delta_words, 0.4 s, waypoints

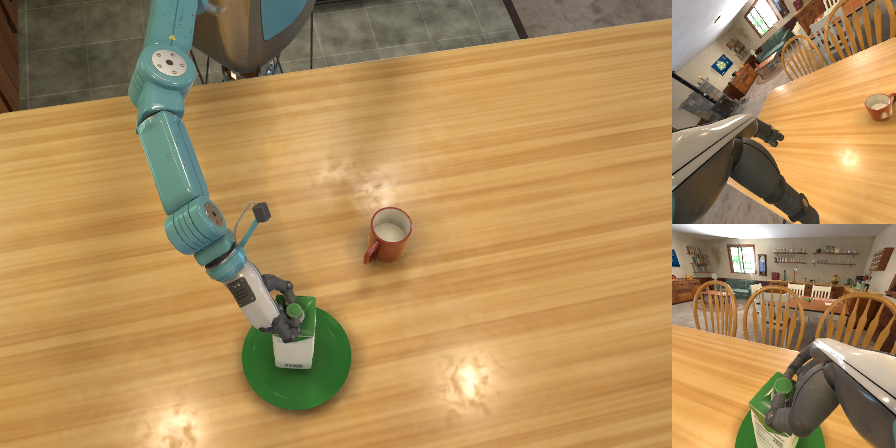R -10 1041 389, 60 79 12, 19 0 -98, 13, tips 17 27 107, 17 65 108, 6 45 64. L 188 849 959, 0 100 0, -85 0 53, 96, tips 15 12 123, 21 -106 124, 4 -106 125. Camera 1246, 4 88 47, 100 -5 0

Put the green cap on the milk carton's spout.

R left 1 down 3 away 1 tipaway 0 close 4t499501499i501495498m500500499 L left 1 tipaway 0
